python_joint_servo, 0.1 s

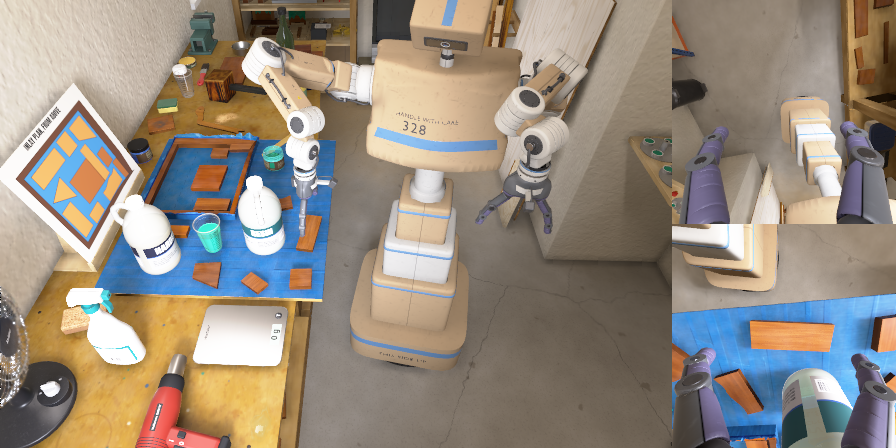R joints -46 139 40 119 -59 18 156, 346 -331 94, -1 0 -100, 100 5 -1, 126, tips 0 -85 140, 0 85 140. L joints 136 -5 -146 53 -79 70 -140, 471 198 285, 0 0 -100, 0 -100 0, 126, tips 0 75 146, 0 -74 147. Torso joints 533. Base. Camera 1270 -10 1056, -67 -17 -72, -23 97 -3
right.servo_j([-0.809, 2.426, 0.693, 2.081, -1.031, 0.321, 2.728])
right.gripper.move(0.126)
right.move_thumb(0.000, -0.085, 0.140)
right.move_index(0.000, 0.085, 0.140)
left.servo_j([2.368, -0.089, -2.555, 0.917, -1.372, 1.214, -2.441])
left.gripper.move(0.126)
left.move_thumb(0.000, 0.075, 0.146)
left.move_index(0.000, -0.074, 0.147)
torso.move(0.533)
base.move(0.000, 0.000, 0.000)

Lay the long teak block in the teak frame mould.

right.servo_j([-0.860, 2.444, 0.695, 2.037, -1.006, 0.291, 2.715])
right.move_index(0.000, 0.084, 0.140)
left.servo_j([2.368, -0.087, -2.553, 0.918, -1.373, 1.213, -2.441])
